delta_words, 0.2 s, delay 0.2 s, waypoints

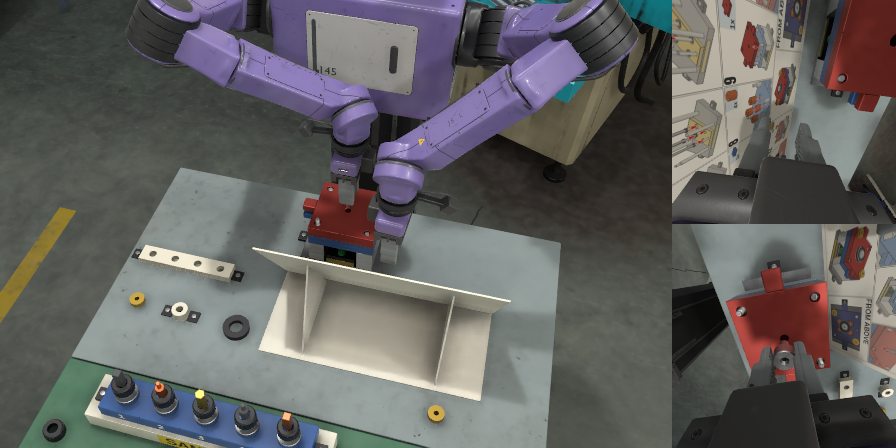R 25 984 909, 0 100 0, -26 0 -97, 25. L 101 980 766, 0 100 0, 31 0 95, 32. Base. Camera 1975, 0 77 64, 100 0 0

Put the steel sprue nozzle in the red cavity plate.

R right 1 down 8 tipaway 0 close 25 L right 0 tipaway 0 B500500500
